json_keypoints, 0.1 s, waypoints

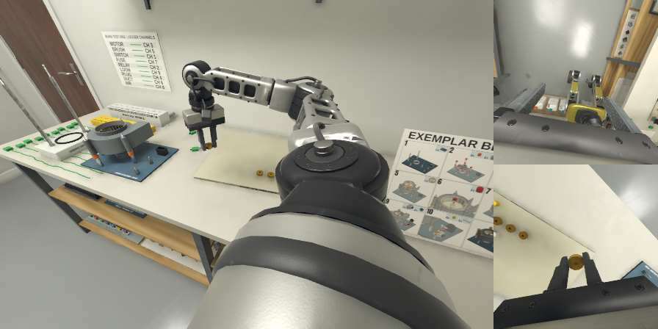R 390 -481 184, 0 0 -100, 57 82 0, 27. L 299 164 442, 0 0 -100, 0 -100 0, 110. Base. Head -66 38. Camera 75 -79 489, 32 -72 -61, -91 -41 0
{"right": {"points": [390.3, -481.0, 304.3, 376.7, -500.1, 184.4, 403.4, -461.9, 184.3]}, "left": {"points": [299.4, 164.4, 562.3, 299.5, 99.3, 442.4, 299.4, 229.3, 442.3]}, "base": [0.0, 0.0, 0.000], "head": [-1.153, 0.662]}

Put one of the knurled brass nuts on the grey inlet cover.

{"right": {"points": [389.4, -480.7, 303.9, 382.7, -497.9, 183.9, 395.6, -463.7, 183.9]}, "left": {"points": [298.5, 165.3, 561.9, 298.6, 100.2, 441.9, 298.5, 230.2, 441.8]}, "base": [-0.3, 0.0, 0.000], "head": [-1.139, 0.658]}
